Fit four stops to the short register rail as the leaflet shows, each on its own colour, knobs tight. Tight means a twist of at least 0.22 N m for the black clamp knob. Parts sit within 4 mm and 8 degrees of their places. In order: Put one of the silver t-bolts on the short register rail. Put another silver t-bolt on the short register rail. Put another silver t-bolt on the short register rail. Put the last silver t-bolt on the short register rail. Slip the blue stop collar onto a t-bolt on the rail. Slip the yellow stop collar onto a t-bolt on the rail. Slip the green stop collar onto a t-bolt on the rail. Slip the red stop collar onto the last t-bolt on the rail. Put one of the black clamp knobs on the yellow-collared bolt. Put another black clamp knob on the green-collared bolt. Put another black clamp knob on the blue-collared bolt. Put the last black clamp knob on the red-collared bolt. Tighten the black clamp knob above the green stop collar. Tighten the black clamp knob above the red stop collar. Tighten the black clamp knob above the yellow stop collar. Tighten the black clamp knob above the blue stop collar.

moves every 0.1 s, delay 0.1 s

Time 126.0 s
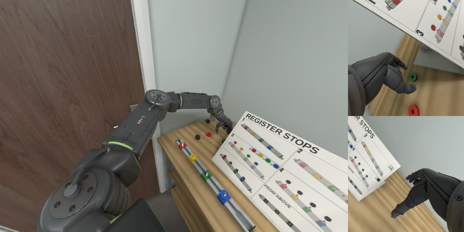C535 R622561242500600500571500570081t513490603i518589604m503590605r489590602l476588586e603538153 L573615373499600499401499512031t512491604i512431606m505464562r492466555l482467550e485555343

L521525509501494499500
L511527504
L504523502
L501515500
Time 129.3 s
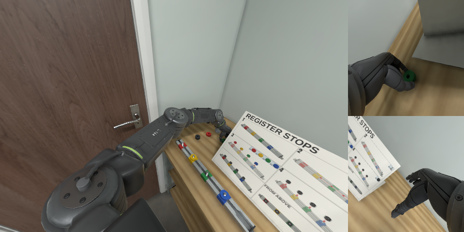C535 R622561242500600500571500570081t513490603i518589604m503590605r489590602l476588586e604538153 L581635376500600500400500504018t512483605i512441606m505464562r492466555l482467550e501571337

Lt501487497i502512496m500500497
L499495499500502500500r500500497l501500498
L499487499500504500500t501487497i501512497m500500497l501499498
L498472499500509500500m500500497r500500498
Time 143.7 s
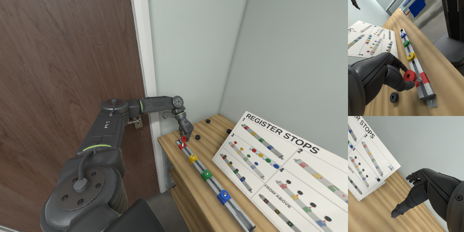C535 R622561242500600500571500570081t513490603i518589604m503590605r489590602l476588586e604537153 L517621365500600500436500577017t513482604i513443606m506462553r491464547l482465543e446563342

L497509498
L498508498
L498507499
L499507499
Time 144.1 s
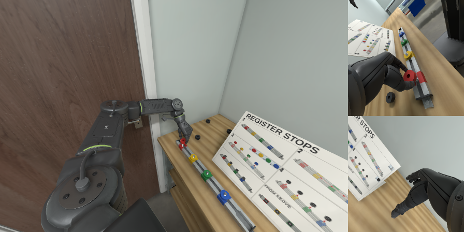C535 R622561242500600500571500570081t513490603i518589604m503590605r489590602l476588586e604537153 L516624365500600500436500577017t513482604i513443606m506462553r491464547l482465543e446564342

hold
hold
hold
hold
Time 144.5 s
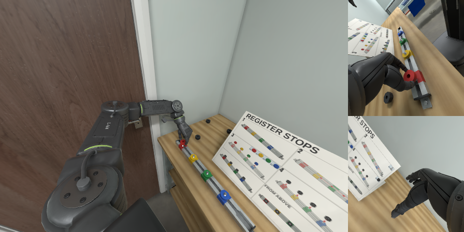C535 R622561242500600500571500570081t513490603i518589604m503590605r489590602l476588586e604537153 L516626365500600500436500577017t513482604i513443606m506462553r491464547l482465543e446565342

L499504499e504498502
L499509499
L500512499
L500512499t501490498i501510497
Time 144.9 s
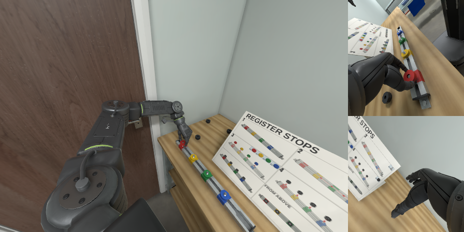C535 R622561242500600500571500570081t513490603i518589604m503590605r489590602l476588586e604537153 L516628365500600500436500577017t513482604i513443606m506462553r491464547l482465543e446565342

Lt500497499i500503499
L499502499t500501500i500499500
Lt500501500i500499500
Lt500502500i500498500
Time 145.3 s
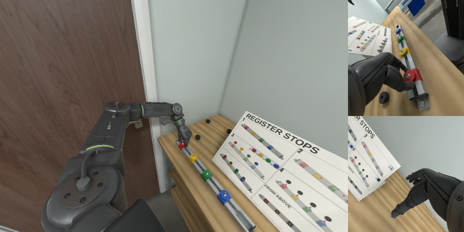C535 R622561242500600500571500570081t513490603i518589604m503590605r489590602l476588586e604537153 L516630365500600500436500577019t513483604i513441606m506462553r491464547l482465543e447565342

Lt500502500i500498500
Lt500505500i500493500m500500501r500501501l500500501
Lt500507500i500491500m500501505r500502503l500501503
Lt500505500m500502506r500501505
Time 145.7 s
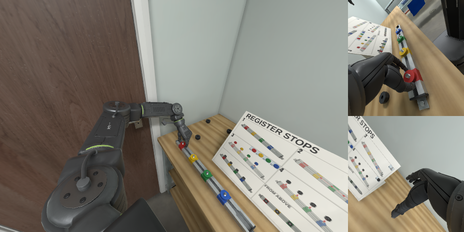C535 R622561242500600500571500570081t513490603i518589604m503590605r489590602l476588586e604537153 L516630365500600500436500577027t512488605i512435606m506463554r491465548l482466544e447565342

Lm500501506r500501503l501501505
Lm499500505r500500502
L500496499500498500500r500500502l501501503
L500489499500494500500l500500501
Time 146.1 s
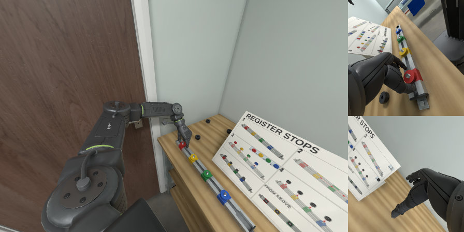C535 R622561242500600500571500570081t513490603i518589604m503590605r489590602l476588586e604537153 L516630365500600500436500577031t512490604i512431606m505464561r491466552l482467548e447565342

L501479500500488500500m500500501r500500502l500500501
L502468502500480500500r500500502l500500501
L509463506500474500500
L522468516500470500500r500500502
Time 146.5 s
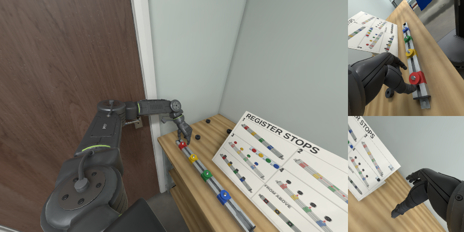C535 R622561242500600500571500570081t513490603i518589604m503590605r489590602l476588586e604537153 L516623365500600500425500566031t512491604i512431606m505464562r492466554l482467550e443563341

L536478526500469500500
L547489534500470500500e533495510
L550498536500472499500e543497512
L545510533501476499500
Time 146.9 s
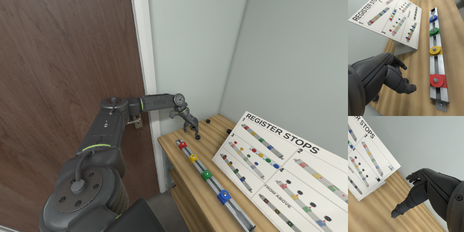C535 R622561243500600500571500570081t513490603i518589604m503590605r489590602l476588586e604537153 L531616376499600499405500532031t512491604i512431606m505464562r492466556l482467550e450561343

L535520525501482500500
L521525515501489500500
L511524507501494500500
L504518503
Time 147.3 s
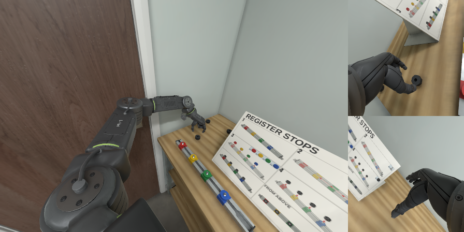C535 R622561242500600500571500570081t513490603i518589604m503590605r489590602l476588586e604537152 L539622382499600499401499517031t512491604i512431606m505464562r492466556l482467550e459563345

L501510500
hold
L499501499
hold
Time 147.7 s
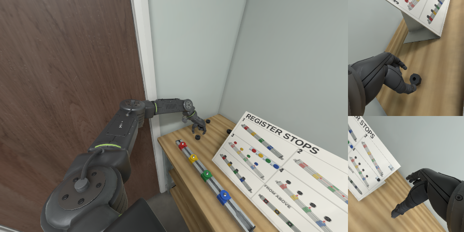C535 R622561242500600500571500570081t513490603i518589604m503590605r489590602l476588586e604537152 L540626383499600500401499515031t512491604i512431606m505464562r492466556l482467550e461565345

hold
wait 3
L499508499
L499516500
L499520500
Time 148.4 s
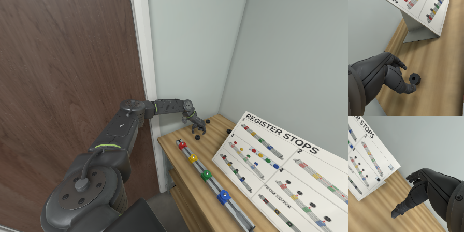C535 R622561242500600500571500570081t513490603i518589604m503590605r489590602l476588586e604537153 L540627383499600500401499515031t512491604i512431606m505464562r492466556l482467550e461565345

L500520500t500497500i500503500
L500514499t500495500i500505500
L499509499t500495500
Lt500495500i500505500
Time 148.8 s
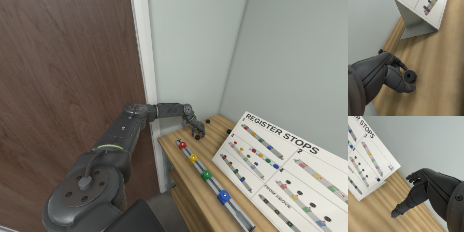C535 R622561242500600500571500570081t513490603i518589604m503590605r489590602l476588586e604537152 L540634383499600499401500515025t513487605i513435606m505464562r492466556l482467550e463569345

L499501499t500496500i500506500
Lt500496500i500506500
Lt500496500i500506500
Lt500496500i500507500
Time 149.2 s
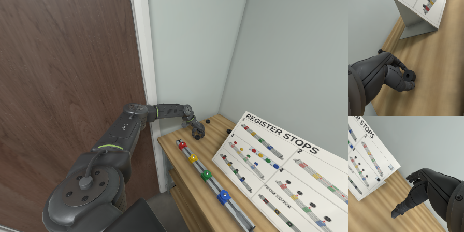C535 R622561242500600500571500570081t513490603i518589604m503590605r489590602l476588586e604537152 L540634383499600500401500515018t513483605i513441606m505464562r492466556l482467550e463569345

Lt500499500i500503499
Lt500494499i501507498m500500499r500500499l500500499
L499500499t501489498i502511497m500500497r500500497l501500498
L499495499500502500500t501487497i502512497
L499487499500506499500t501486497i501513497m500500497l501500498
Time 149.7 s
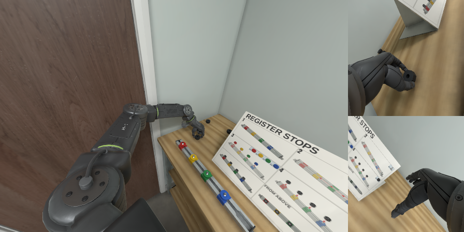C535 R622561242500600500571500570081t513490603i518589604m503590605r489590602l476588586e604537152 L540634383499600500401499515017t513482605i513443605m505464561r492466555l482467549e463569345

L499474498500512499500m500500497r500500498l501500498
L499461497500518500500r500500498e507485501
L497456486500522500500m500500497r500500498l500500498
L492459470500524500500
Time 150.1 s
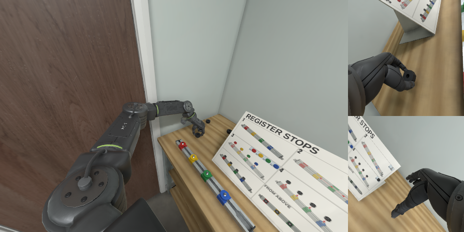C535 R622561242500600500571500570081t513490603i518589604m503590605r489590602l476588586e604537152 L540625382500600500404500530016t513482605i512443606m505464557r492466552l483467547e463565345

L488469452500522500500m500500497r500500498l500500498
L483481439500520500500
L481491432499517500500e464493494
L481496431499515500500m500499499r500499498l500499499
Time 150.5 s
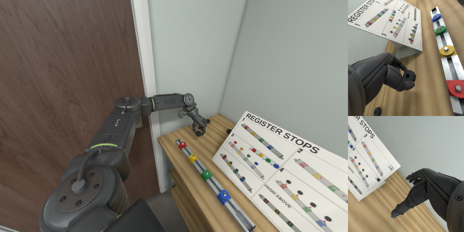C535 R622561242500600500571500570081t513490603i518589604m503590605r489590602l476588586e604537152 L536615367500600501415500553016t513482605i512443606m505464554r492467550l482467545e453561344

L483498439499512500500
L487499453499509500500
L492500469
L495500482499503500500
